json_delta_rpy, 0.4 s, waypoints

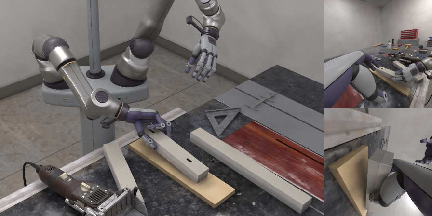R 668 217 936, 68 52 -51, -60 80 1, 43, tips 19 21 137, 25 81 138, 6 81 137, -11 28 74. L 499 347 1106, 32 -50 -80, -95 -15 -28, 79, tips 17 -4 137, 27 -99 138, 5 -99 138, -16 -100 134. Camera 1963 20 1934, -83 13 -55, 13 99 4

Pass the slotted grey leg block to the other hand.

{"right": {"position": {"x": -48.3, "y": 19.5, "z": 47.5}, "rotation": {"roll": 2.4, "pitch": -5.2, "yaw": 11.5}, "grip": 0.27, "thumb": {"thumb_x": 0.8, "thumb_y": 39.0, "thumb_z": -13.0}, "index": {"index_x": -2.0, "index_y": -22.3, "index_z": -6.0}, "middle": {"middle_x": 0.0, "middle_y": -18.5, "middle_z": -7.0}, "ring": {"ring_x": 0.0, "ring_y": 0.3, "ring_z": -3.5}}, "left": {"position": {"x": 37.5, "y": 1.2, "z": -17.8}, "rotation": {"roll": 1.1, "pitch": 7.4, "yaw": -18.7}, "thumb": {"thumb_x": -0.2, "thumb_y": 0.5, "thumb_z": -0.8}, "index": {"index_x": 0.2, "index_y": -0.5, "index_z": -0.2}, "middle": {"middle_x": 0.0, "middle_y": 0.0, "middle_z": 0.2}, "ring": {"ring_x": 0.0, "ring_y": -0.8, "ring_z": 0.0}}}
